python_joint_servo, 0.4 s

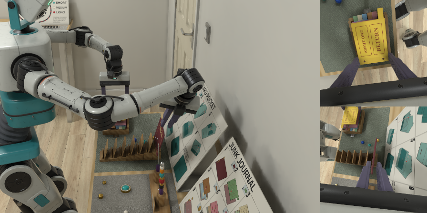R joints 77 65 -63 68 -70 103 -58, 475 -400 172, -7 49 -87, 91 -33 -26, 17. L joints 80 8 -86 93 -99 93 -27, 406 -31 70, 0 0 -100, -93 36 0, 85. Torso joints 340. Base. Camera -60 -1413 865, 39 79 -48, 90 -43 2
right.servo_j([1.342, 1.128, -1.103, 1.191, -1.229, 1.803, -1.019])
right.gripper.move(0.017)
left.servo_j([1.404, 0.141, -1.497, 1.618, -1.732, 1.628, -0.468])
left.gripper.move(0.085)
torso.move(0.340)
base.move(0.000, 0.000, 0.000)

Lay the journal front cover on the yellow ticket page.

right.servo_j([1.234, 1.161, -1.115, 1.284, -1.215, 1.681, -1.016])
left.servo_j([1.389, 0.143, -1.511, 1.615, -1.749, 1.611, -0.471])
left.gripper.move(0.075)
